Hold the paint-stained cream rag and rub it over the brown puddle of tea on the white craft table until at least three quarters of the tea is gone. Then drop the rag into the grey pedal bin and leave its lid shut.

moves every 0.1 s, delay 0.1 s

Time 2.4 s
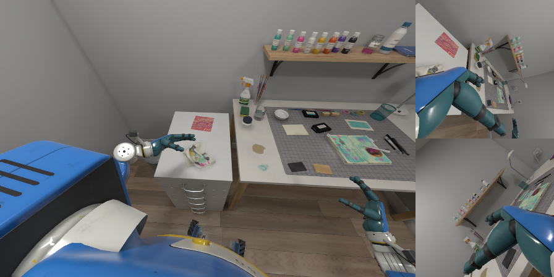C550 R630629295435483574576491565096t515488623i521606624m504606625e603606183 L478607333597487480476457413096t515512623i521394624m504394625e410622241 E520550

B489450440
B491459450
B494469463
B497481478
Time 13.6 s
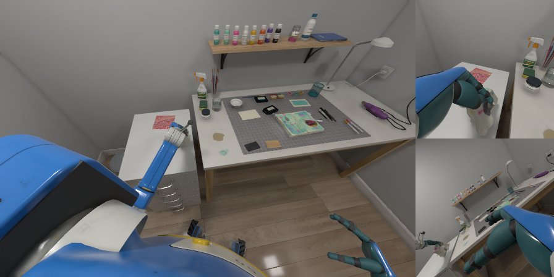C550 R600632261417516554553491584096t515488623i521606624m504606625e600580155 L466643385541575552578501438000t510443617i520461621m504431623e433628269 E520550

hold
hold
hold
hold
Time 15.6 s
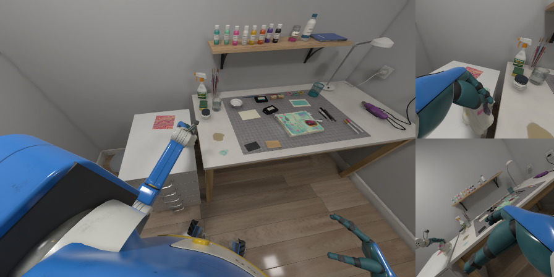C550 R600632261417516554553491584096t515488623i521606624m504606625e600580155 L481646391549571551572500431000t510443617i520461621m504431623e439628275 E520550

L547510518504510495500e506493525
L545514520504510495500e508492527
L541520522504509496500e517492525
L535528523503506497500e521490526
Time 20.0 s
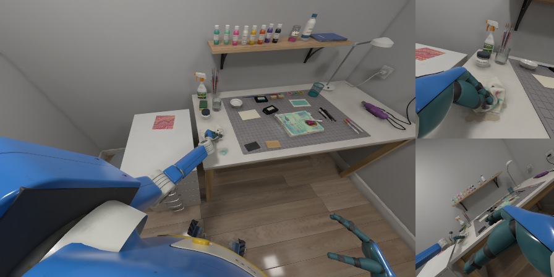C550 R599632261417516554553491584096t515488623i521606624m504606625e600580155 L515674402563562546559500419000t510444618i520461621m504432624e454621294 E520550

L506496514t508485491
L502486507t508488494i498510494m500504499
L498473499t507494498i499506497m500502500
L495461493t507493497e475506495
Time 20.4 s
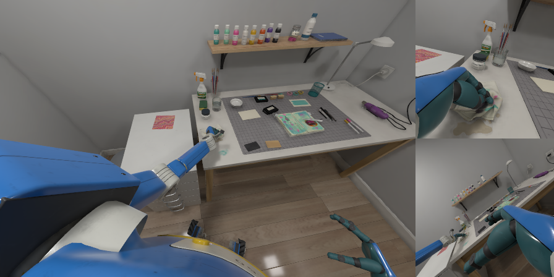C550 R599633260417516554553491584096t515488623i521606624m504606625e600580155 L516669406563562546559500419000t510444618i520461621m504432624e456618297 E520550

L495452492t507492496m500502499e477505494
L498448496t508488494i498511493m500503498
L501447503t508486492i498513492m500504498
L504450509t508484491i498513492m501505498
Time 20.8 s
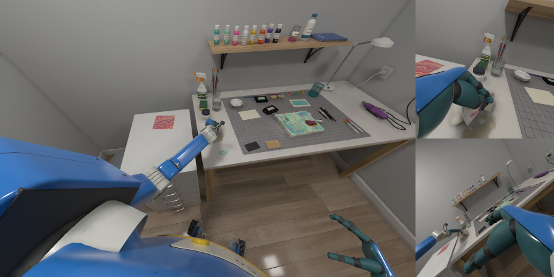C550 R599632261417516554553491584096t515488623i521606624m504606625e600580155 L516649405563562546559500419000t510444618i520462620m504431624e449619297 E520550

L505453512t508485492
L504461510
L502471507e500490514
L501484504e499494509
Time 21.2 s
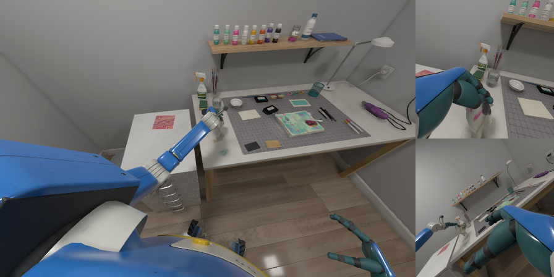C550 R599633261417516554553491584096t515488623i521606624m504606625e600580155 L518634409563562546559500419000t510443617i520462621m504431624e450616301 E520550

hold
hold
hold
hold
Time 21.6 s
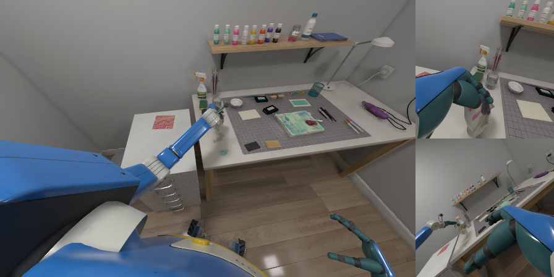C550 R599632261417516554553491584096t515488623i521606624m504606625e600580155 L518631410563562546559500419000t510443617i520462621m504431624e449614304 E520550

hold
hold
hold
hold
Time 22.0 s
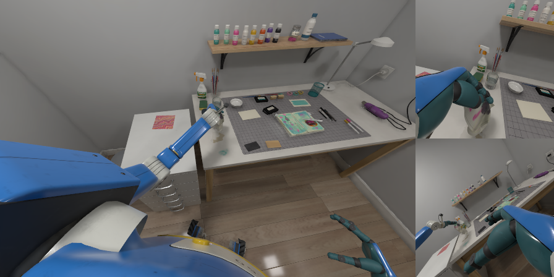C550 R599632260417516554553491584096t515488623i521606624m504606625e600580155 L518631410563562546559500419000t510443617i520462621m504431624e449614304 E520550

hold
hold
hold
hold
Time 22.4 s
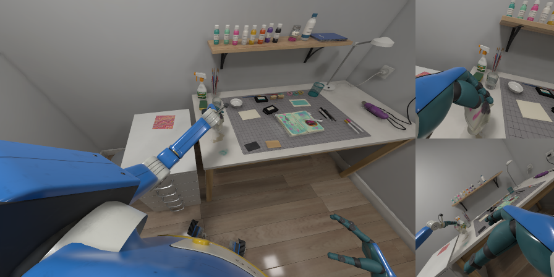C550 R599632261417516554553491584096t515488623i521606624m504606625e600580155 L518631410563562546559500419000t510443617i520462621m504431624e449614304 E520550

hold
hold
hold
hold
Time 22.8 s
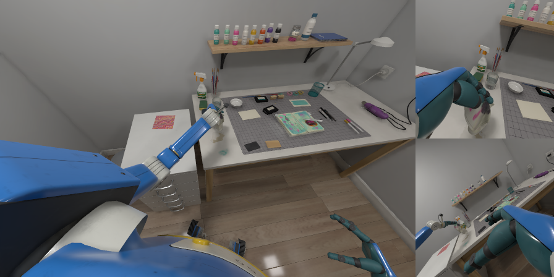C550 R599632261417516554553491584096t515488623i521606624m504606625e600580155 L518631410563562546559500419000t510443617i520462621m504431624e449614304 E520550

hold
hold
hold
hold
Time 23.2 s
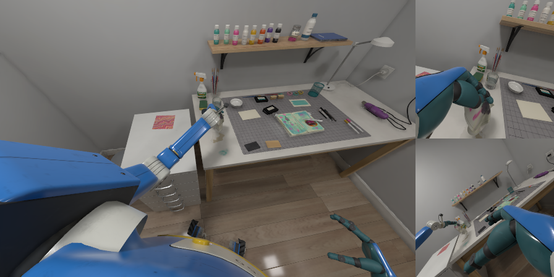C550 R599632261417516554553491584096t515488623i521606624m504606625e600580155 L518631410563562546559500419000t510443617i520462621m504431624e449614304 E520550

L503511496
L509526493
L514540490e513506491
L517546489e511502496
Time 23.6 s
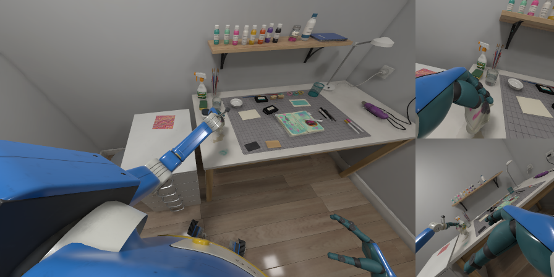C550 R599632261417516554553491584096t515488623i521606624m504606625e600580155 L521639408563562546559500419000t510443617i520462621m504431624e451616302 E520550

L517550488e510499500
L517550488e515498501
L514546490e521498499
L512541492
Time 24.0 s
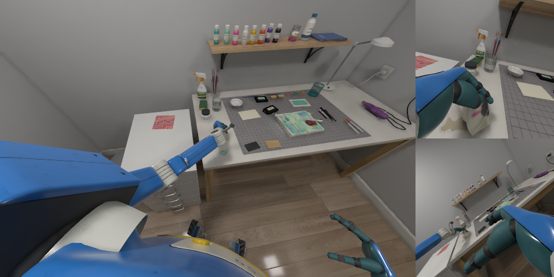C550 R599632261417516554553491584096t515488623i521606624m504606625e600580155 L530663403563562546559500419000t510443617i520462621m504431624e459616301 E520550

L507533494
L502525494
L495514481
L487504466
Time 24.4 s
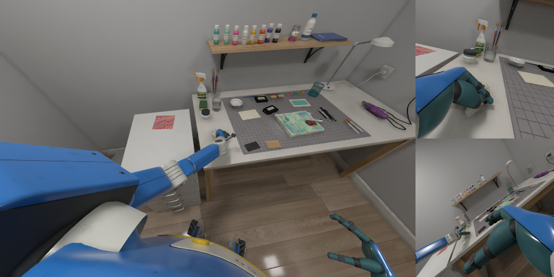C550 R599633260417516554553491584096t515488623i521606624m504606625e600580155 L531674399563562546559500419000t510443617i520462621m505431624e464616298 E520550

L474500460e459525466
L465500465
L462500480
L465500497
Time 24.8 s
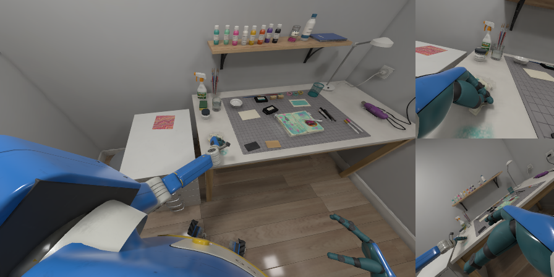C550 R599632261417516554553491584096t515488623i521606624m504606625e600580155 L520674386563562547559500419000t510443617i520462621m505431624e448625286 E520550

L476500516
L489500530
L505500539e521484533
L520500541e536478538
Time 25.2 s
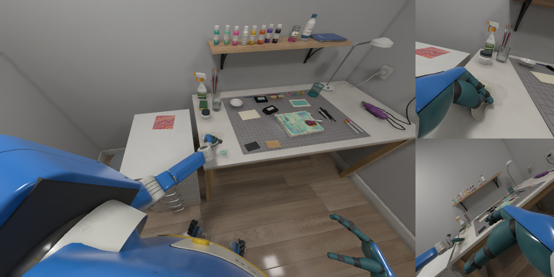C550 R600632261417516554553491584096t515488623i521606624m504606625e600580155 L515675397563562546559500419000t510443617i520462621m505431623e449621293 E520550

L531500533
L536499519
L532499500
L523499484
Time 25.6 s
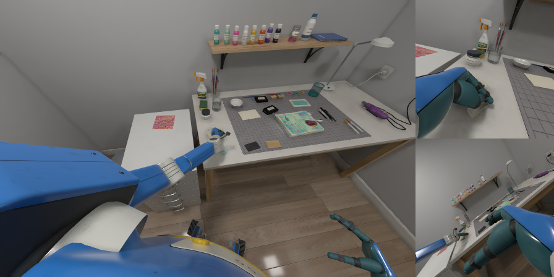C550 R600632261417516554553491584096t515488623i521606624m504606625e600580155 L527674406563562546559500419000t510443617i520462621m505431624e463614302 E520550

L504500470
L489499462
L473499462e458525466
L465499468
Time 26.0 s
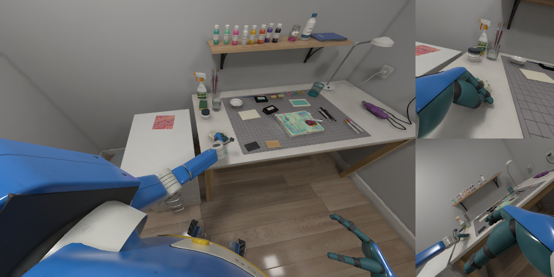C550 R599632261417516554553491584096t515488623i521606624m504606625e600580155 L526674392563562546559500419000t510443617i520462621m505431624e456622291 E520550

L465499480
L471499495
L482499512
L496499524
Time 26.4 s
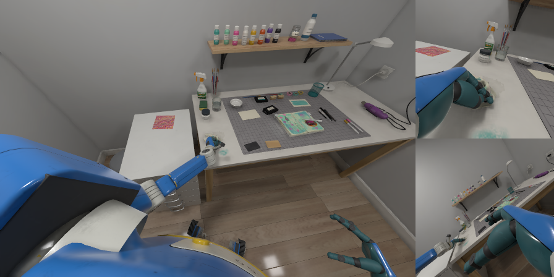C550 R599632261417516554553491584096t515488623i521606624m504606625e600580155 L516675388563562546559500419000t510443617i520462621m505431624e446625286 E520550

L511499531
L522499533e533481533
L528499528
L527499519
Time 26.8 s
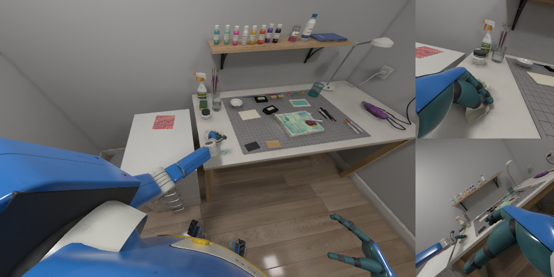C550 R600632261417516554553491584096t515488623i521606624m504606625e600580155 L523675402563562546559500419000t510443617i520462621m505431624e458617299 E520550

L520499505
L510499492
L496499480t508488494i498510494m500505499
L485499472t508487493i498511493
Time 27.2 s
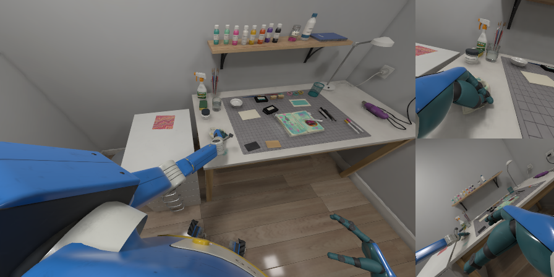C550 R599633261417516554553491584096t515488623i521606624m504606625e600580155 L529675401563562546559500419000t510443617i520462621m505431624e464615300 E520550

L475499469t508486492i498512493m500506498
L472499471
L475499480
L483499491
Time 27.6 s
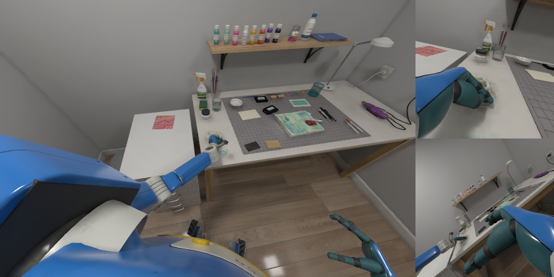C550 R599632261417516554553491584096t515488623i521606624m504606625e600580155 L519674389563562546559500419000t510443617i520461621m505431624e449624287 E520550

L493499504e494498505
L504499515
L514499523
L519497524
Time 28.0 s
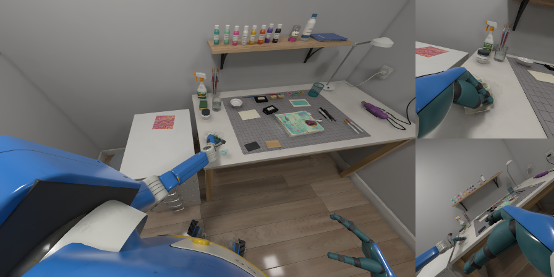C550 R600632261417516554553491584096t515488623i521606624m504606625e600580155 L519674393563562546559500419000t510443617i520461621m504431624e449623289 E520550

L511488515t508488494i498511494m500505499
L499475505t508490495i498510494m500504499
L489463498t508489495
L484456496t508488494
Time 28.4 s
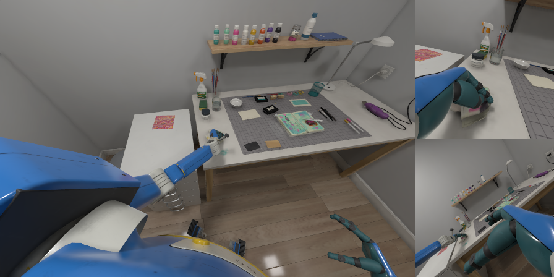C550 R599633261417516554553491584096t515488623i521606624m504606625e600580155 L521668398563562546559500419000t510443618i520461621m504431624e453620294 E520550

L478456496i498511493m500505498
L472460496t508485492i498512493m500506498
L466466495
L461469494
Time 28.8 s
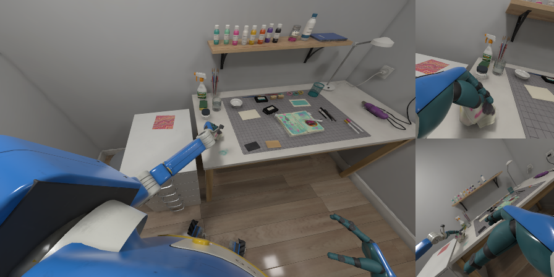C550 R599632261417516554553491584096t515488623i521606624m504606625e600580155 L512651396563562546559500419000t510443618i520461621m504431624e441621293 E520550

L460473493i498513492e461493495
L461475494
L469481495
L477487497
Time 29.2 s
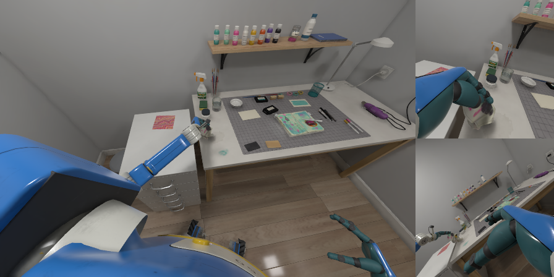C550 R600633261417516554553491584096t515488623i521606624m504606625e601580155 L495639393563562546559500419000t510443618i520462621m504431624e423618289 E520550

L488492498
L496496499
L499498500
hold
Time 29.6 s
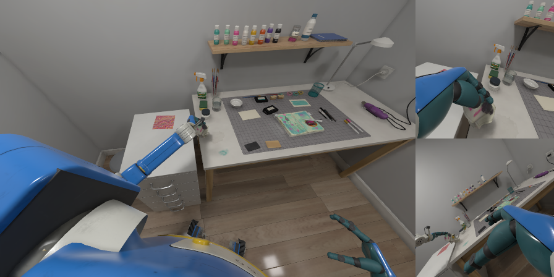C550 R600633261417516554553491584096t515488623i521606624m504606625e600580155 L492638393563562546559500419000t510443618i520462621m504431624e421618289 E520550

hold
hold
hold
hold
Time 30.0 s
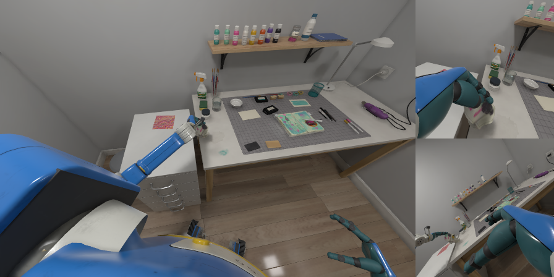C550 R600633261417516554553491584096t515488623i521606624m504606625e600580155 L492638393563562546559500419000t510443618i520462621m504431624e421618289 E520550

hold
hold
hold
hold
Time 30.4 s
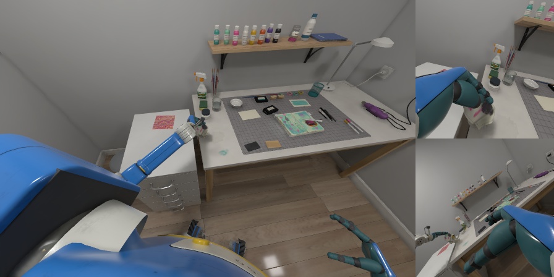C550 R600633261417516554553491584096t515488623i521606624m504606625e600580155 L492638393563562546559500419000t510443618i520462621m504431624e421618289 E520550

hold
hold
hold
hold
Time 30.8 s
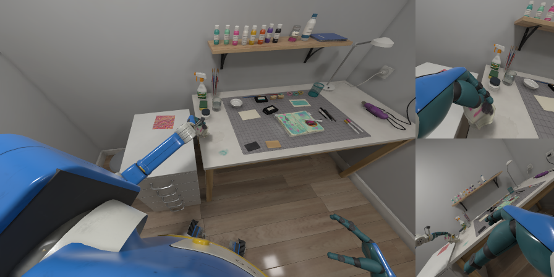C550 R600633261417516554553491584096t515488623i521606624m504606625e600580155 L492638393563562546559500419000t510443618i520462621m504431624e421618289 E520550

hold
hold
hold
hold
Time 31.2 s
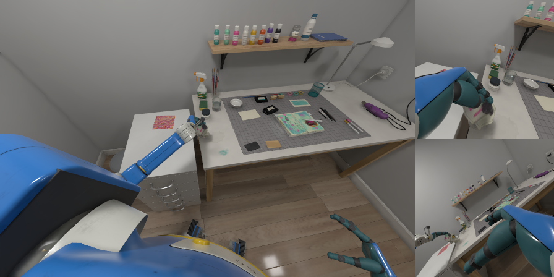C550 R600633261417516554553491584096t515488623i521606624m504606625e600580155 L492638393563562546559500419000t510443618i520462621m504431624e421618289 E520550

hold
hold
hold
hold
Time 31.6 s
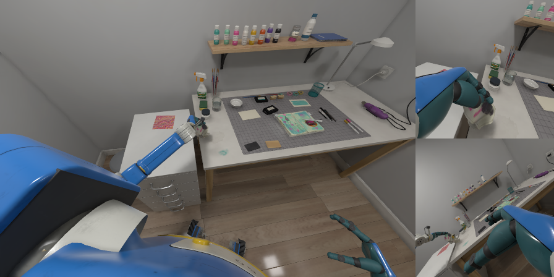C550 R600633261417516554553491584096t515488623i521606624m504606625e600580155 L492638393563562546559500419000t510443618i520462621m504431624e421618289 E520550

hold
hold
L486496501499497500500
L472493503499493501500
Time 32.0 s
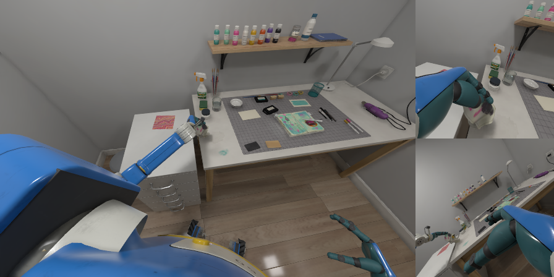C550 R600633261417516554553491584096t515488623i521606624m504606625e600580155 L490637393562562547560500420000t510443618i520462621m504431624e420618288 E520550

L460491503499489502500e487497495
L453491501498487502500e485497494
L449492498498486501500e485498490
L448493495498486501500e485498487
